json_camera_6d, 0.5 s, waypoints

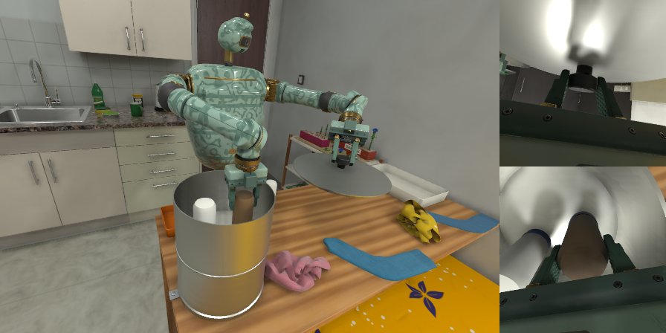R -19 109 683, -9 90 42, 93 -7 35, 60. L 279 -21 691, -31 88 -36, 93 20 -30, 39. Base. Camera 1554, 8 -90 -42
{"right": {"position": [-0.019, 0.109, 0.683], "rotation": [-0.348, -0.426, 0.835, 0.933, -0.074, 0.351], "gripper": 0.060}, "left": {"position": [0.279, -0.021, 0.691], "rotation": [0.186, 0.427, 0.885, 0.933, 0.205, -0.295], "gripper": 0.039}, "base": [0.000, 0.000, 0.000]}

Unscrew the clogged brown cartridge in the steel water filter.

{"right": {"position": [-0.019, 0.105, 0.680], "rotation": [-0.364, -0.425, 0.829, 0.927, -0.082, 0.366], "gripper": 0.075}, "left": {"position": [0.279, -0.022, 0.691], "rotation": [0.186, 0.429, 0.884, 0.933, 0.204, -0.295], "gripper": 0.029}, "base": [0.000, 0.000, 0.000]}
